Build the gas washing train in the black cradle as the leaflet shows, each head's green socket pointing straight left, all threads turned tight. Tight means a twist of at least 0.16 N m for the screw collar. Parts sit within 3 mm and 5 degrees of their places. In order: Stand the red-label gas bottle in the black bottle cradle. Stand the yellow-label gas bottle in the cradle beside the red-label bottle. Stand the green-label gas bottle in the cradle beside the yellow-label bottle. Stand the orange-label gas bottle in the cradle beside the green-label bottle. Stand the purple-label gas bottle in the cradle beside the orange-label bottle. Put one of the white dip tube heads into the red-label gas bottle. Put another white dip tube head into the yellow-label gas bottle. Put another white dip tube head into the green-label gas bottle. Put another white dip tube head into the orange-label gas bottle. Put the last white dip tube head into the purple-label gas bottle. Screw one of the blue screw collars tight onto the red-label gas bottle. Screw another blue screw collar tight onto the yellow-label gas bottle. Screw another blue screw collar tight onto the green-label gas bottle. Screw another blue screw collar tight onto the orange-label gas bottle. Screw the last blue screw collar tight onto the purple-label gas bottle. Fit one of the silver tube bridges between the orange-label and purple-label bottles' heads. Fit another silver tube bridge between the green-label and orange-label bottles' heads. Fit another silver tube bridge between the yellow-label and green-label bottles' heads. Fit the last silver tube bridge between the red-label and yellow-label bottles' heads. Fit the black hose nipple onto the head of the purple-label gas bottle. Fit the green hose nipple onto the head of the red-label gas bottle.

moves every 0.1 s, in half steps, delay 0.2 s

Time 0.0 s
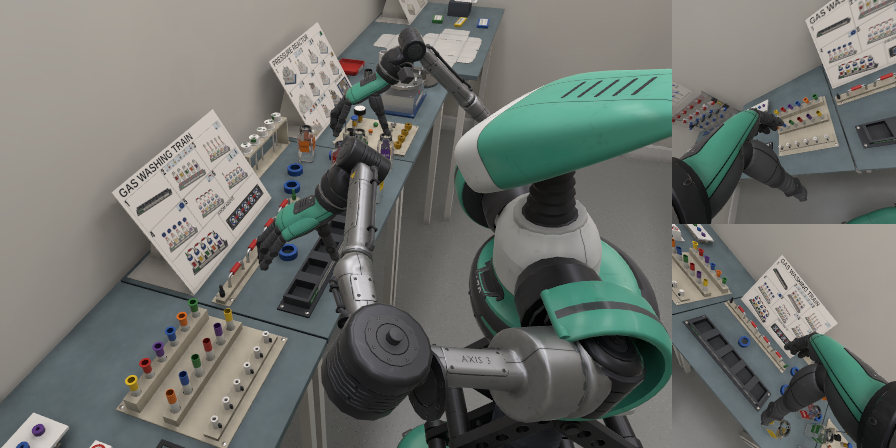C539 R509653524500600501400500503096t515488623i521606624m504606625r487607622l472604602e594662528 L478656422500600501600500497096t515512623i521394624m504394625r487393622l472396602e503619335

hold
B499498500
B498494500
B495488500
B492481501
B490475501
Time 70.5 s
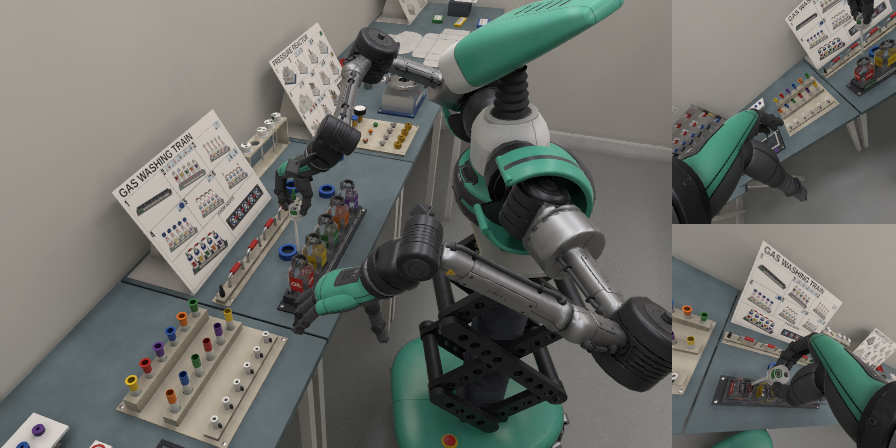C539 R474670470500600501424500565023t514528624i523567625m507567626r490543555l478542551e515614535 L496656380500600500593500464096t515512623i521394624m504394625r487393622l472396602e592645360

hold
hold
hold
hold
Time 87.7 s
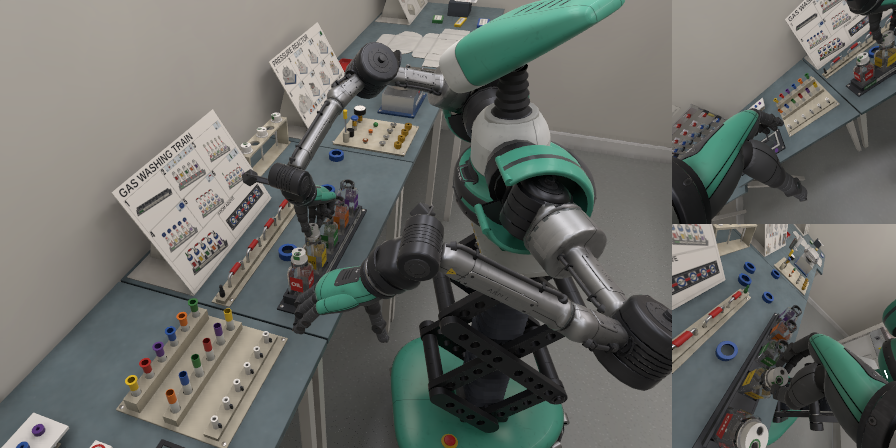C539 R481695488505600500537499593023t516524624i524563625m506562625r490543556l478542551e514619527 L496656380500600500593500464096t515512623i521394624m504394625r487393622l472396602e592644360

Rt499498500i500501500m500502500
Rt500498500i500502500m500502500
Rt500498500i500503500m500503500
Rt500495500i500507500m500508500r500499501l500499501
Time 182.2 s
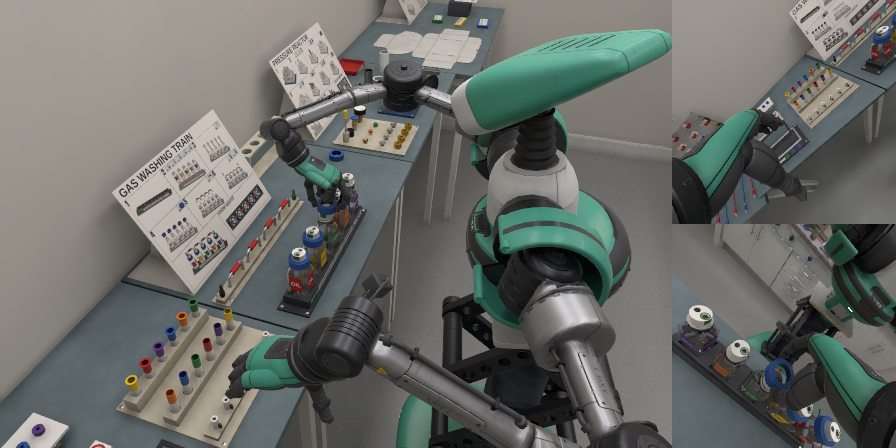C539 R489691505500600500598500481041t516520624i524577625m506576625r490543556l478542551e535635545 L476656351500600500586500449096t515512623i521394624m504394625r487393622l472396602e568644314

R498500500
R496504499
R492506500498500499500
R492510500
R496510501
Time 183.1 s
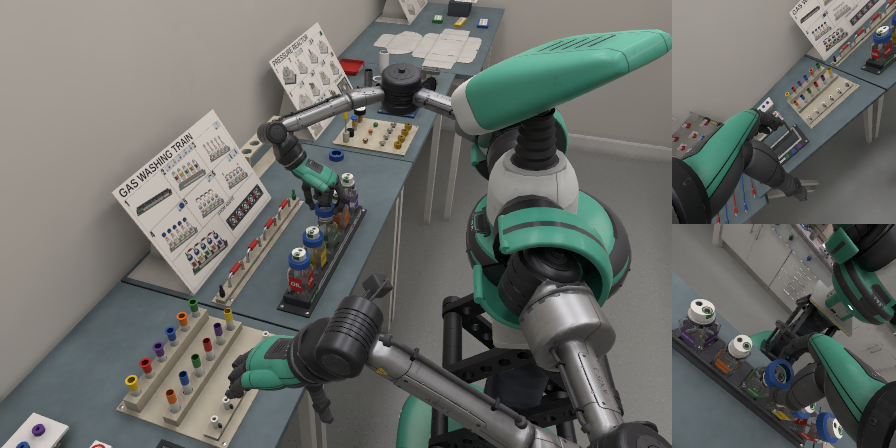C539 R487694505501600499598499481041t516520624i524577625m506576625r490543556l478542551e533637544 L476656351500600500586500449096t515512623i521394624m504394625r487393622l472396602e568644314

R500512500
R500512500
R500510502
R500510500
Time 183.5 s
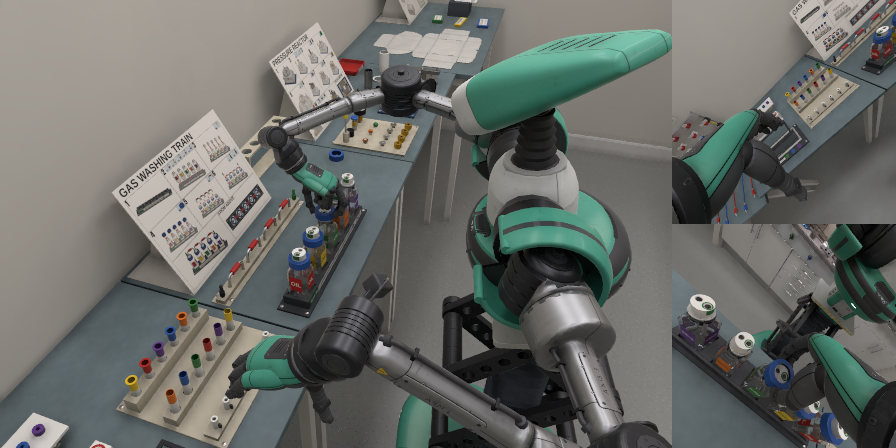C539 R487697505501600499598499481041t516520624i524577625m506576625r490543556l478542551e533638544 L476656351500600500586500449096t515512623i521394624m504394625r487393622l472396602e568644314

R500512500
R500512500
R500510500
R500500500
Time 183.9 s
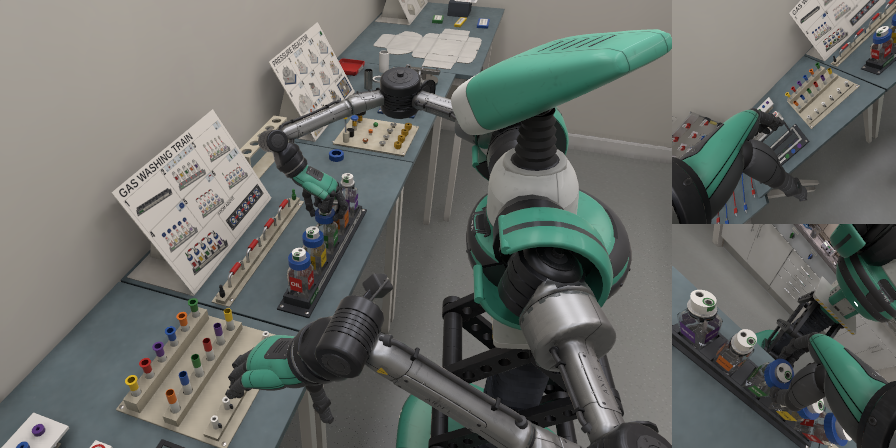C539 R487699505501600499598499481041t515520624i524577625m506576625r490543556l478542551e533639543 L476656351500600500586500449096t515512623i521394624m504394625r487393622l472396602e568644314

hold
hold
hold
hold
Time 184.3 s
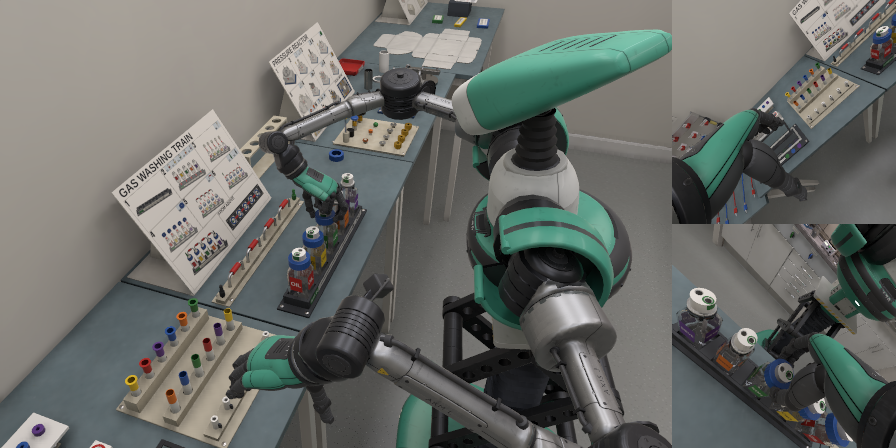C539 R487699505501600499598499481041t515520624i524577625m506576625r490543556l478542551e533640543 L476656351500600500586500449096t515512623i521394624m504394625r487393622l472396602e568644314

hold
R500500502500506500500
R500500502500542500500t501528492i498484497m500485496
R500500502500582500500t502530491i498483497m500484496
R501500504500608500500t503531491e555504555
R501500504500614500500
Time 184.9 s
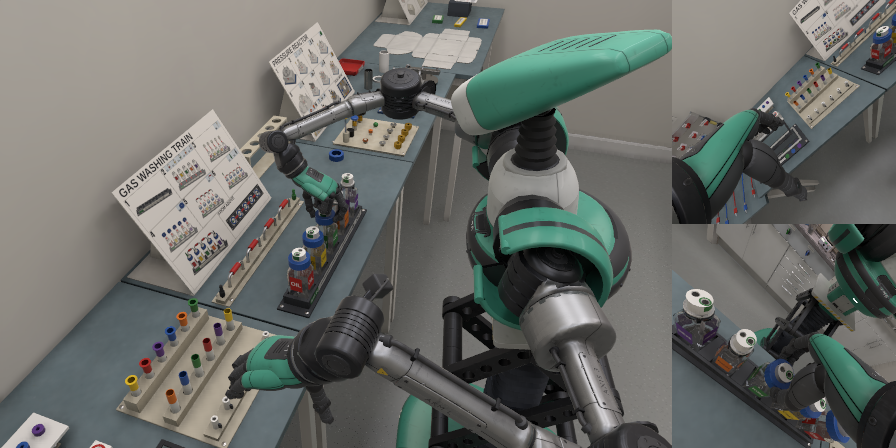C539 R487699505501600499593499464041t514520624i524577625m506576625r490543556l478542551e536641547 L476656351500600500586500449096t515512623i521394624m504394625r487393622l472396602e568644314

R501500504500614498500
R502502501500614498500e589498558
R502502501500614500500
R502500501502614500500
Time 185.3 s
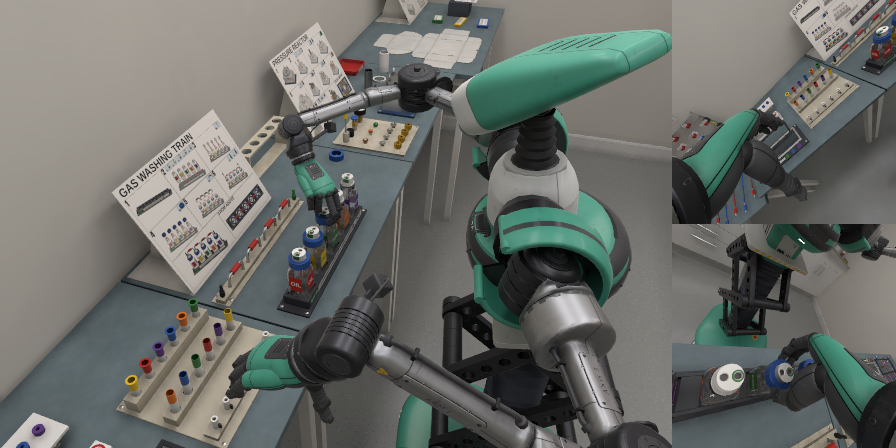C539 R487699506501600499542499409041t514520624i524577625m506576625r490543556l478542551e551641559 L476656351500600500586500449096t515512623i521394624m504394625r487393622l472396602e568644314

R502502501500614500500
R502502500500612500500e581490527
R502500500500604500500
R502500500500596500500
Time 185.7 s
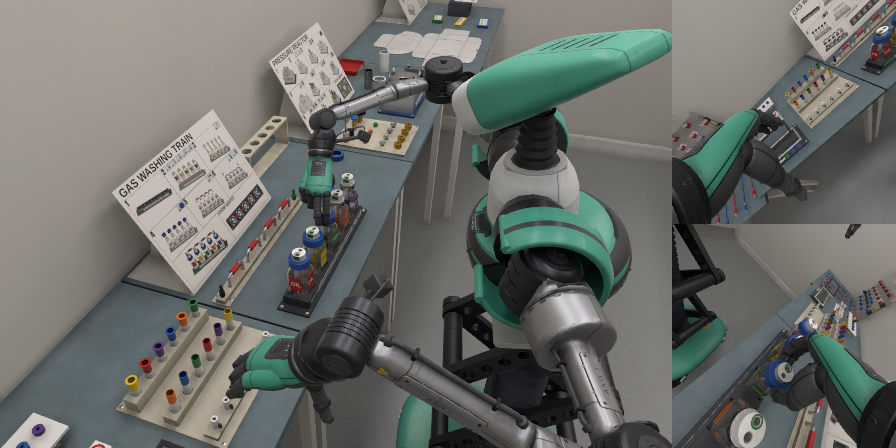C539 R488699506501600499466500406041t514520624i524577625m506576625r490543556l478542551e568640566 L476656351500600500586500449096t515512623i521394624m504394625r487393622l472396602e568644314

R502500500502592500500
R501502498502590500500t505531490
R501502498502592500500
R501502498502598500500
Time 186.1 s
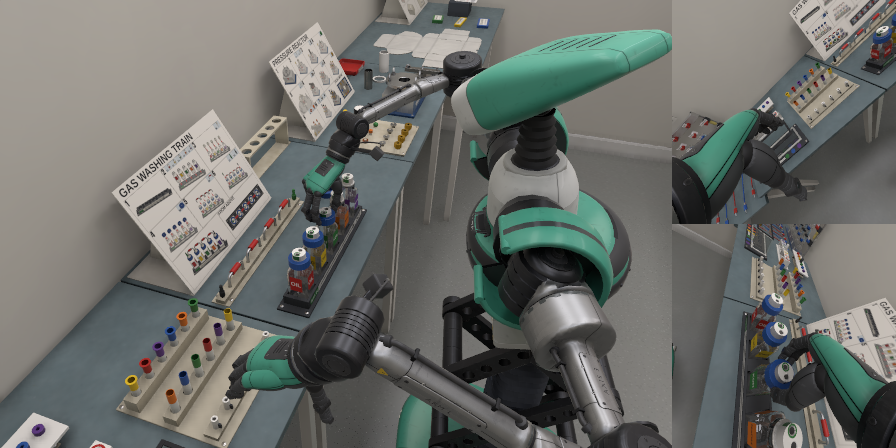C539 R488699505502600499415501447041t514520624i524577625m506576625r490543556l478542551e575639568 L476656351500600500586500449096t515512623i521394624m504394625r487393622l472396602e568644314

R501502498502604500500
R500502498502608500500
R500502498501612498500
R499502496501614498500e389488451
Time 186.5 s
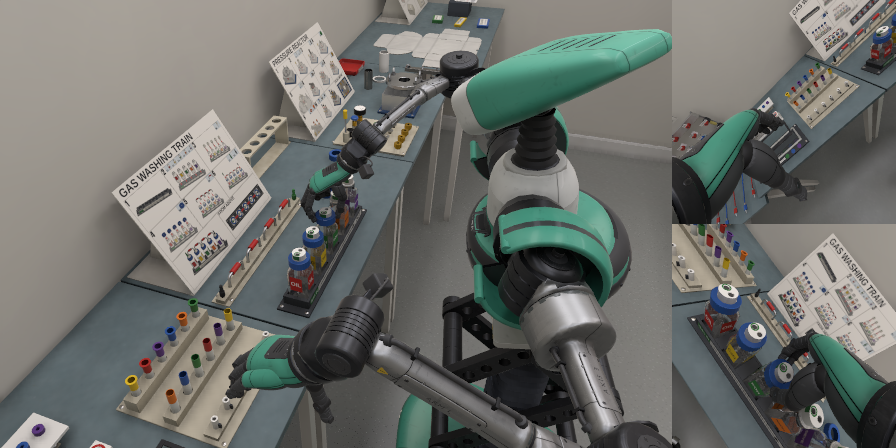C539 R489699505501600499401501512041t515521624i524577625m506576625r490543556l478542551e567638566 L476656351500600500586500449096t515512623i521394624m504394625r487393622l472396602e568644314

R497502497501614498500e388484439
R498500499501614498500
R498502499501614498500e411482433
R499502496501612496500e422458427
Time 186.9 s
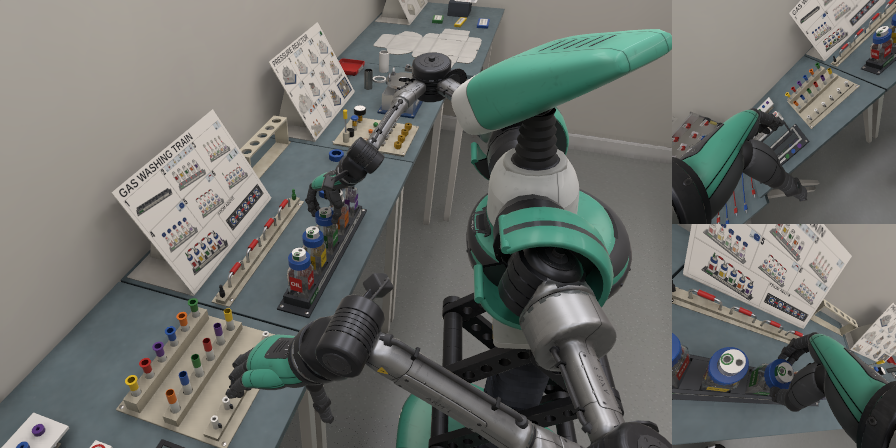C539 R488700505500600499437501578041t516520624i524577625m506576625r490543556l478542551e547636556 L476656351500600500586500449096t515512623i521394624m504394625r487393622l472396602e568644314

R500502498501612496500e436434423
R500502498501614496500e448432424
R498502500501610498500t503525493i498486497m500487496e462444431 Le500502500
R498500500500576498500t501510498i499495499m500495499
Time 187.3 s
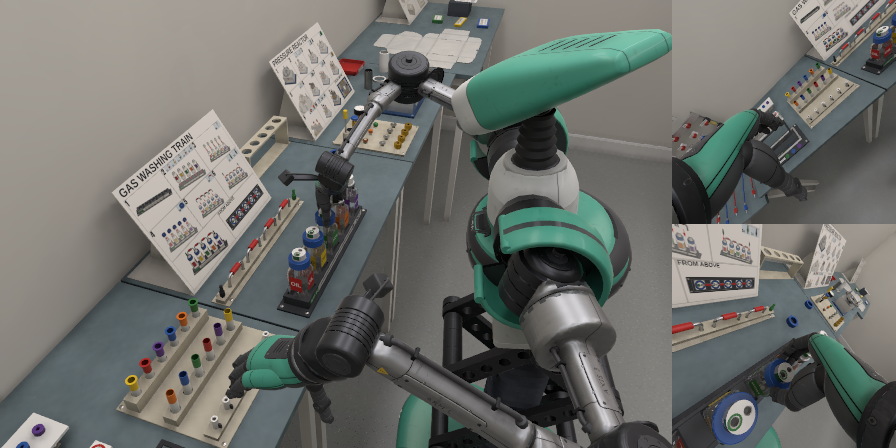C539 R488700505500600499509501600041t516520624i524577625m506576625r490543556l478542551e534626541 L476656351500600500586500449096t515512623i521394624m504394625r487393622l472396602e568644314

R498500500t500499500i500501500m500501500
hold
Rt500499500i500502500m500502500
Rt501499500i500503500m500502500
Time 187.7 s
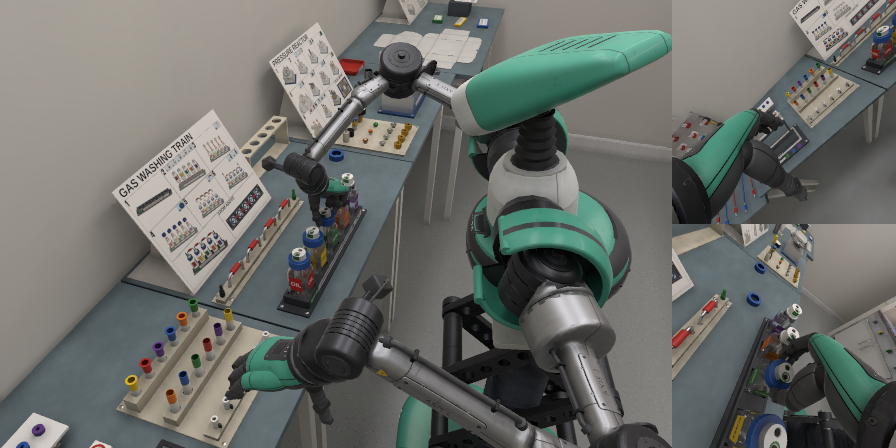C539 R488700505501600500550500586044t515518624i524578625m506577625r490543556l478542551e531623536 L476656351500600500586500449096t515512623i521394624m504394625r487393622l472396602e568644314

Rt501495500i500505500m500505500r500499501l500500501
Rt501492500i500505500m500506500r500498504l500498504
Rt500494500i500502500m500504500r500499503l500499503
Rt499498500i500499500m501500500r500498506l501498505
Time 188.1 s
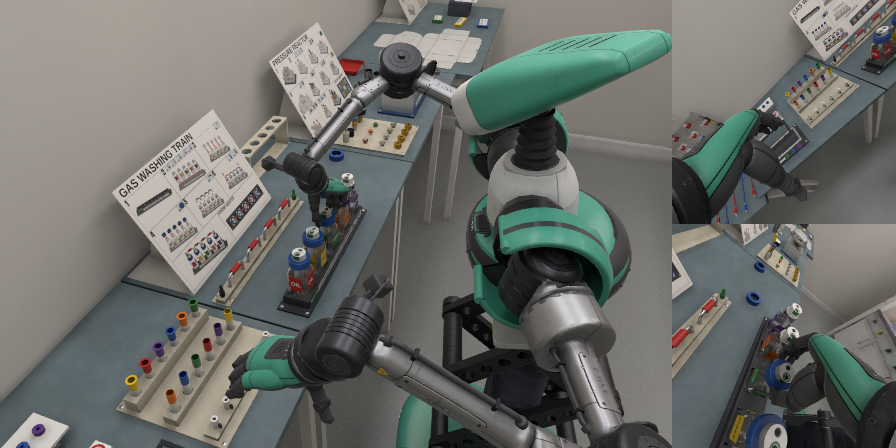C539 R488700505501600499550500586051t516515624i524582625m506581625r490543556l478542551e531623536 L476656351500600500586500449096t515512623i521394624m504394625r487393622l472396602e568644314

Rm500499500r500499504l501500503
Rl500500503
Rr500500502l500500502
Rr500500502
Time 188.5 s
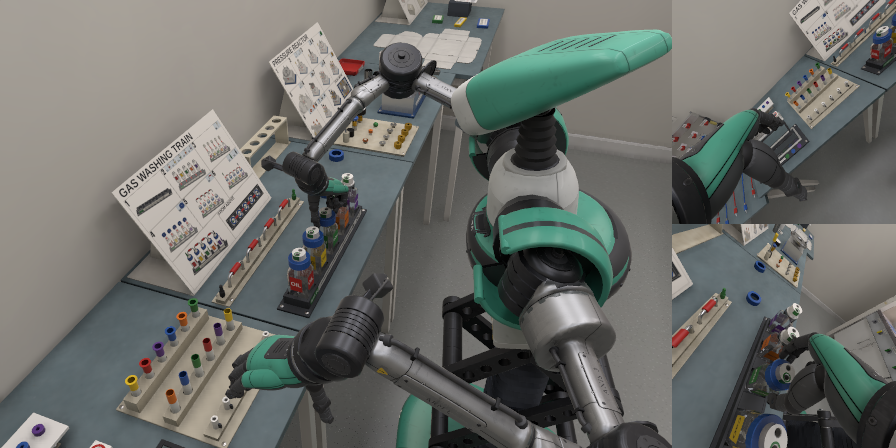C539 R488700505501600499550500587056t515511624i524582625m506582625r490540563l478540557e531623536 L476656351500600500586500449096t515512623i521394624m504394625r487393622l472396602e568644314

Rr500500502
Rr500500502l501500501
R500500500500480500500
R502500500500438500500e515478509
R502500501500402500500l500499501
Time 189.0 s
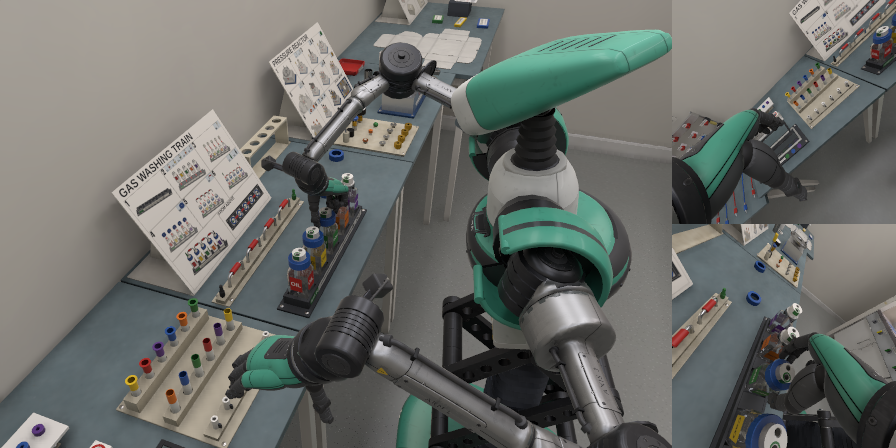C539 R487700505501600499547500589056t515511624i524582625m506582625r490540565l479540559e531622536 L476656351500600500586500449096t515512623i521394624m504394625r487393622l472396602e568644314

R504498501500386502500
R504500501499382502500e556480550
R502498501498382500500
R502500501500382500500e581520577
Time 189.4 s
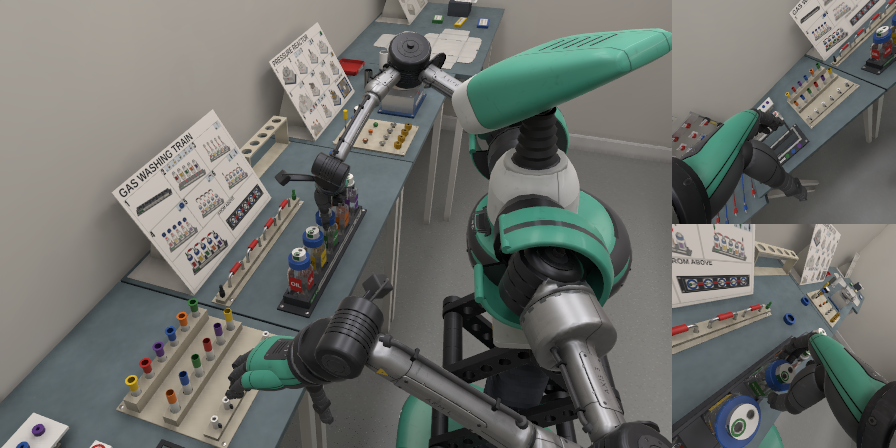C539 R488700505501600499475501597055t515511624i524582625m506582625r490540566l479539560e539617544 L476656351500600500586500449096t515512623i521394624m504394625r487393622l472396602e568644314

R504500501500384500500e594554588
R504500501498384500500e608570587
R501500504498384500500
R499498506499388502500
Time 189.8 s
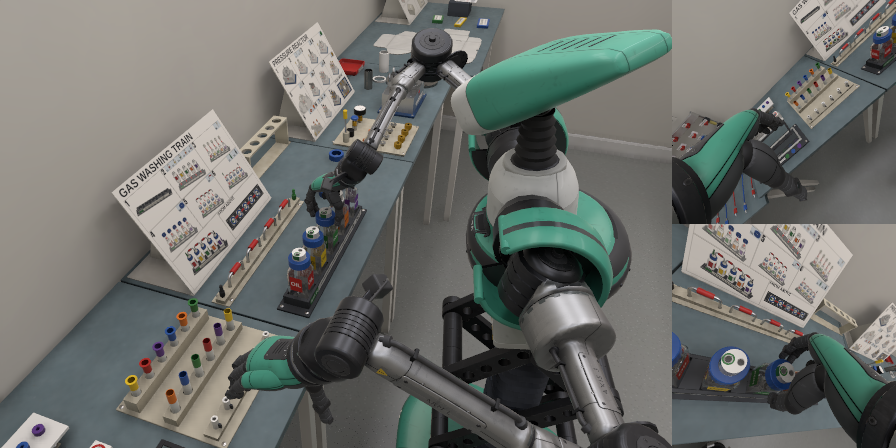C539 R489700504502600499413502548055t515511624i524582625m506582625r490540566l479539560e557625559 L476656351500600500586500449096t515512623i521394624m504394625r487393622l472396602e568644314

R499498504499396502500
R499498504498406500500
R499500504498412500500
R497500505496418499500
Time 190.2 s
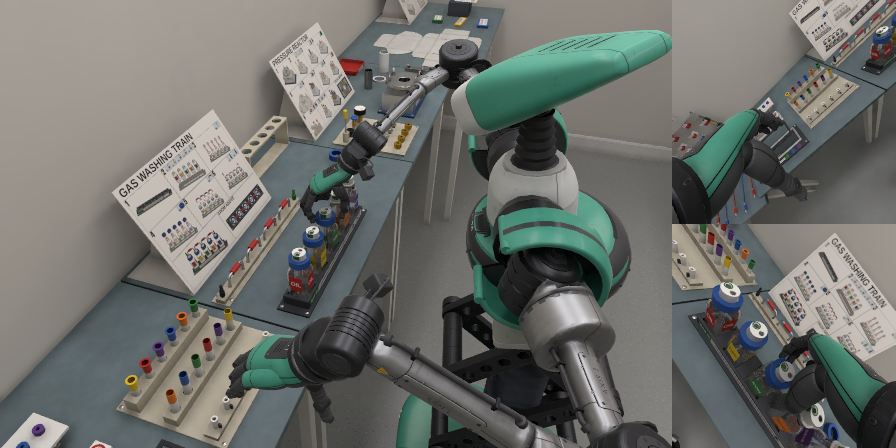C539 R489700505501600500403502477055t515511624i524582625m506582625r490540566l479539560e573632567 L476656351500600500586500449096t515512623i521394624m504394625r487393622l472396602e568644314

R497500505496418499500e496518501 Le500498500
R497500503498416500500
R497502503498412500500
R496498501498406500500
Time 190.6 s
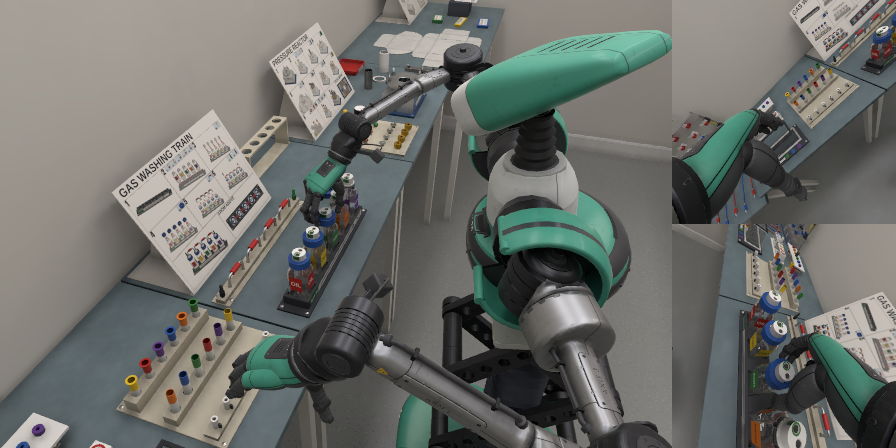C539 R489700506502600500431501428055t515511624i524582625m506582625r490540566l479539560e573635567 L476656351500600500586500449096t515512623i521394624m504394625r487393622l472396602e568644314

R498498500498394500500
R498500499498386500500e411504466
R498500499496382501500
R498500499498382500500
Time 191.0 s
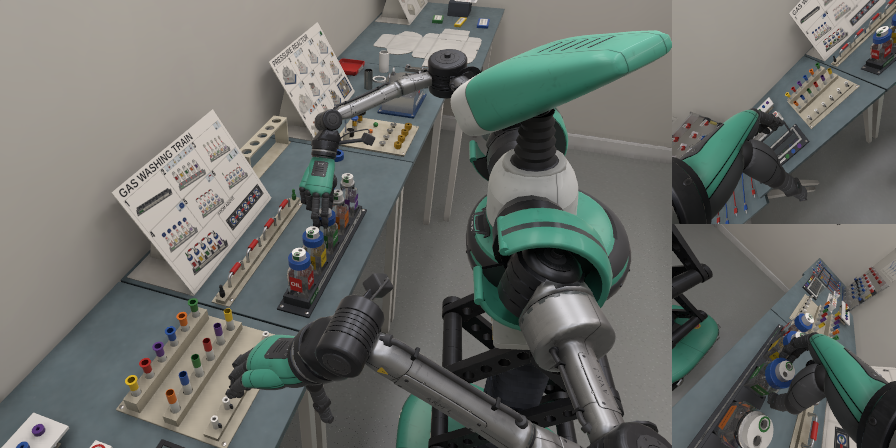C539 R488700506501600500494500400055t515511624i524582625m506582625r490540566l479539560e560637563 L476656351500600500586500449096t515512623i521394624m504394625r487393622l472396602e568644314

R500502498499380502500e407502441
R498500499500380502500
R498498499500382502500e424492434
R500500498502400500500
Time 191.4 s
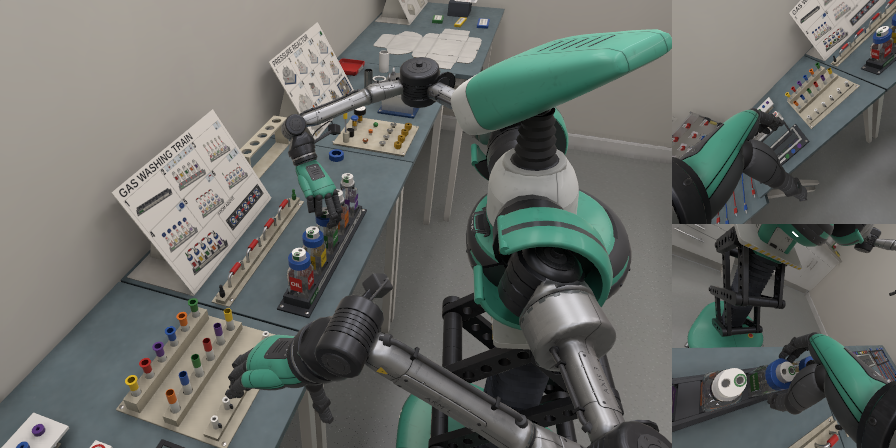C539 R487700506500600498569498427055t515511624i524582625m506582625r490540566l479539560e542637552 L476656351500600500586500449096t515512623i521394624m504394625r487393622l472396602e568643314

R500500500502440500500
hold
hold
Rt500505500i500495500m500496500
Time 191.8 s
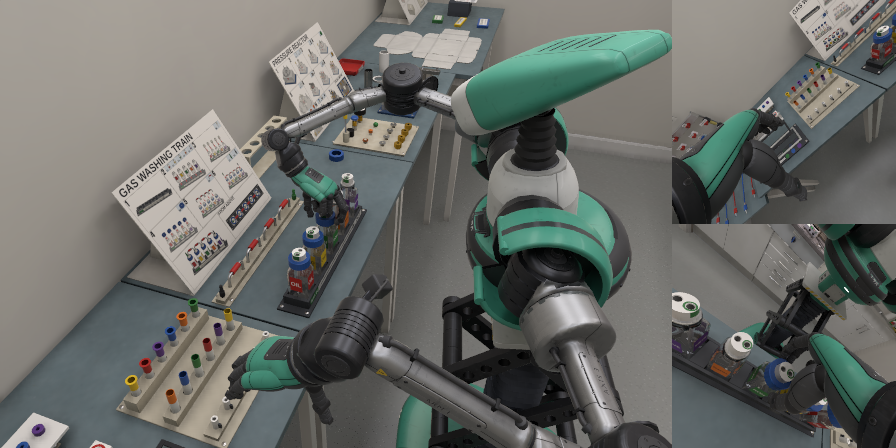C539 R487700505501600498594498466055t515511624i524582625m506582625r490540566l479539560e535637545 L476656351500600500586500449096t515512623i521394624m504394625r487393622l472396602e568644314

Rm500495500
Rt500505500i500495500m500495500
Rt500504500i500495500m500495500
Rt500504500i500498500m500498500
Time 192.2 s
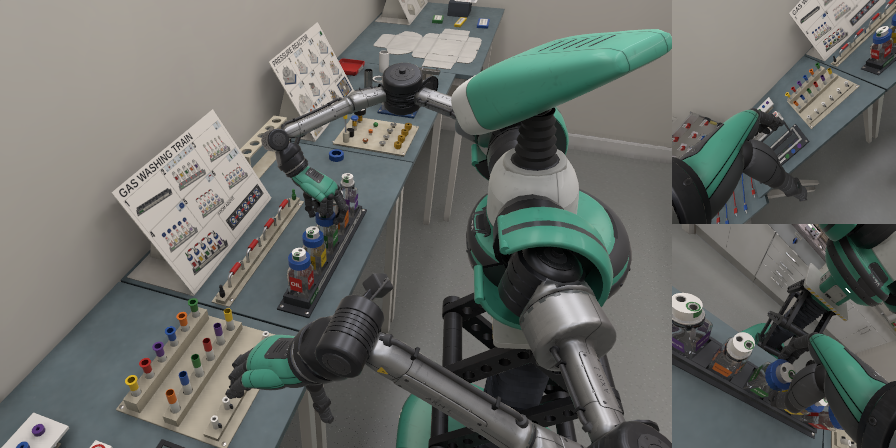C539 R487700506501600499594498466047t515516624i524577625m506578625r490540566l479539560e535637545 L476656351500600500586500449096t515512623i521394624m504394625r487393622l472396602e568644314

Rt500499500
Rt501509499i499495500m500496499r500500499l500500499
Rt502521495i498489498m500490497r500500497l501500498
Rt503532491i498484496m500485495l501500497
Rr500500497
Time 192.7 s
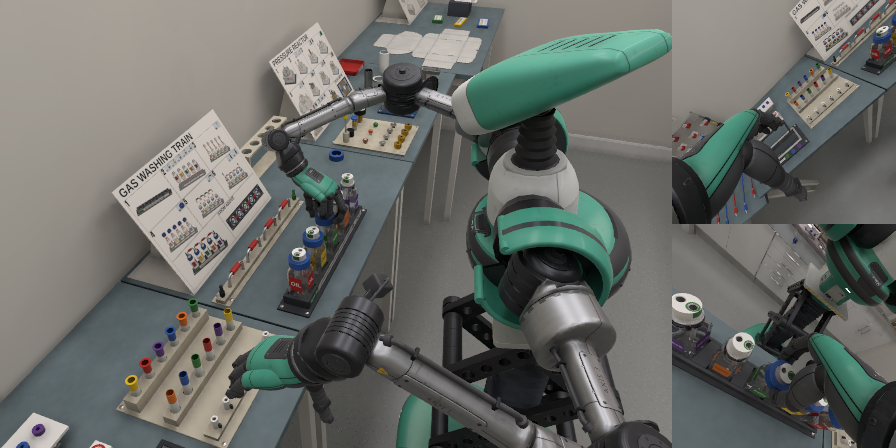C539 R487700506501600499594498466042t515518624i524575626m506576625r490540565l479539559e535637545 L476656351500600500586500449096t515512623i521394624m504394625r487393622l472396602e568644314

Rt502531491i498483496m500483495r500500497l501501497
Rr500500497
Rr500500497l500501498
Rr500500497l500500498
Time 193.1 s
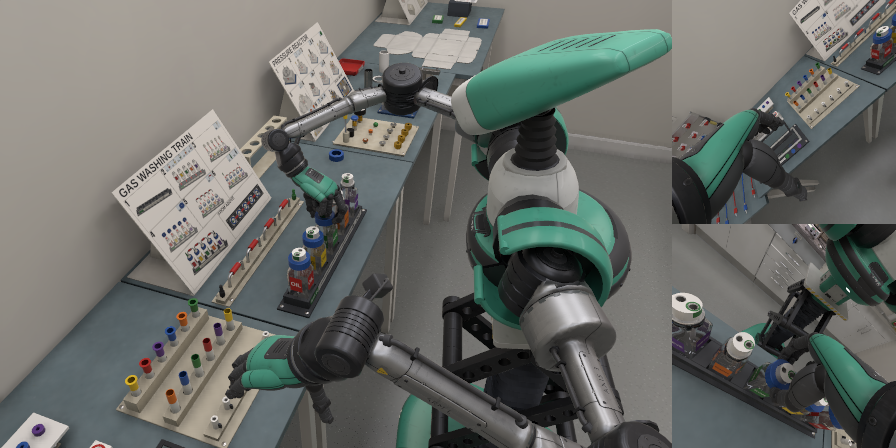C539 R487700506501600499594498466041t515519624i524575625m506576625r490540561l479540555e535637545 L476656351500600500586500449096t515512623i521394624m504394625r487393622l472396602e568644314

hold
R500498500500502500500t503531491r500501498l500501498
R500500500500532500500
R500500502502574500500e536500536
R501500504502602500500m499484496r499501499l500501499
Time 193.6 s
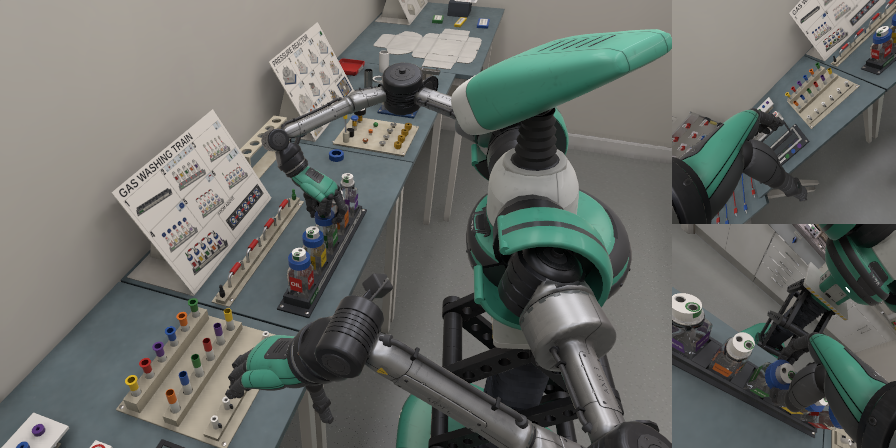C539 R487700506501600499591499459041t515519624i524575625m506576625r490541558l479541552e536637546 L476656351500600500586500449096t515512623i521394624m504394625r487393622l472396602e568644314

R503500503500608500500e570498559
R502500501500608500500
R502500501500610500500r500501499
R502500501500610500500e588496548
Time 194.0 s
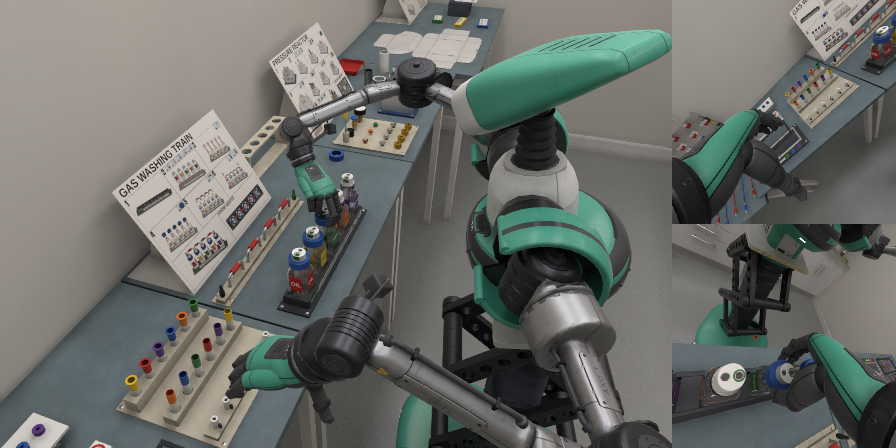C539 R488700506501600500542499409041t514519624i524575625m505575625r490542557l478542552e548637557 L476656351500600500586500449096t515512623i521394624m504394625r487393622l472396602e568644314

R502500501500610500500
R502500501500608500500
R502500501500606502500
R502500501502600501500e562490518
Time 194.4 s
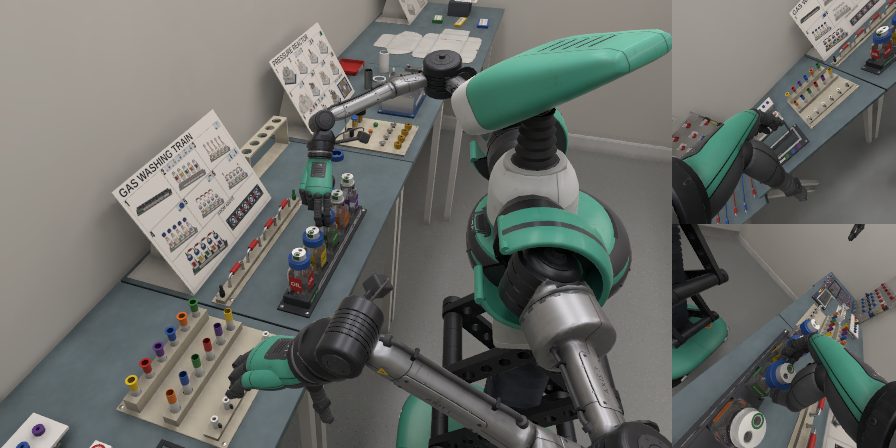C539 R488700506502600499469500405041t514519624i524575625m505575625r490542556l478542551e565637565 L476656351500600500586500449096t515512623i521394624m504394625r487393622l472396602e568644314

R502500500502592500500
R501500498500586500500
R501502498502584500500e513514503 Le500500500
R502500500502586500500e496524499
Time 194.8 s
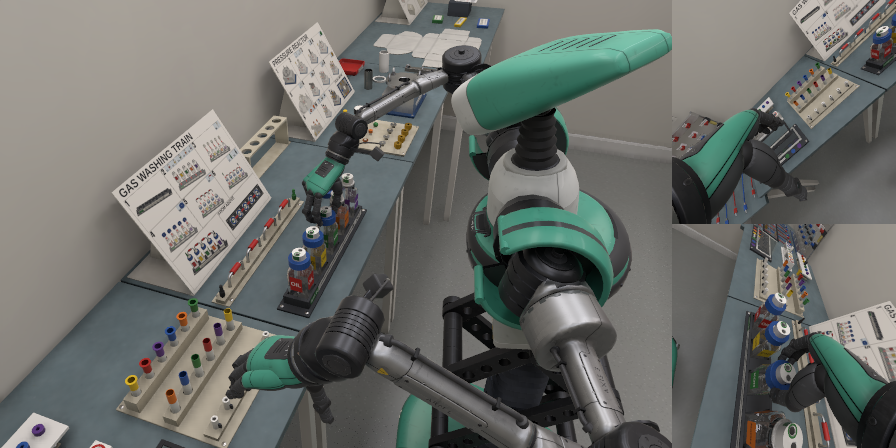C539 R488700505501600499418500443041t514519624i524575625m505575625r490542556l478542551e575635567 L476656351500600500586500449096t515512623i521394624m504394625r487393622l472396602e568644314

R502500500502594500500
R502500500502602500500
R500502498502608500500
R499502496501610498500
